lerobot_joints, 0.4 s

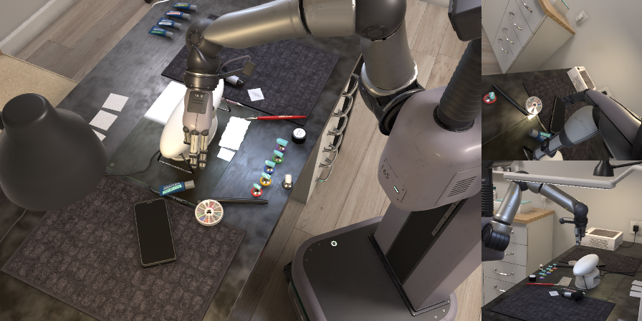R joints 159 -12 -28 106 63 -71 -114, 462 -166 151, 3 -1 -100, 46 89 1, 81, tips 13 -11 103, 20 89 104, 5 90 105, -8 34 55. Torso joints 566. Camera 590 399 886, -20 -55 -81, -95 33 1
{"j1.pos": 159.2, "j2.pos": -12.3, "j3.pos": -27.9, "j4.pos": 105.7, "j5.pos": 62.6, "j6.pos": -71.1, "j7.pos": -113.7, "grip.pos": 100, "thumb_x.pos": 12.6, "thumb_y.pos": -10.6, "thumb_z.pos": 103.2, "index_x.pos": 19.9, "index_y.pos": 88.9, "index_z.pos": 104.3, "middle_x.pos": 5.2, "middle_y.pos": 89.6, "middle_z.pos": 105.3, "ring_x.pos": -8.5, "ring_y.pos": 33.7, "ring_z.pos": 55.5, "t1.pos": 566.3}

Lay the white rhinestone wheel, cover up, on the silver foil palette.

{"j1.pos": 152.6, "j2.pos": -12.1, "j3.pos": -19.4, "j4.pos": 100.7, "j5.pos": 60.5, "j6.pos": -73.1, "j7.pos": -125.2, "grip.pos": 100, "thumb_x.pos": 12.5, "thumb_y.pos": -10.3, "thumb_z.pos": 103.3, "index_x.pos": 19.9, "index_y.pos": 88.9, "index_z.pos": 104.3, "middle_x.pos": 5.3, "middle_y.pos": 89.6, "middle_z.pos": 105.3, "ring_x.pos": -8.5, "ring_y.pos": 33.9, "ring_z.pos": 56.0, "t1.pos": 565.2}
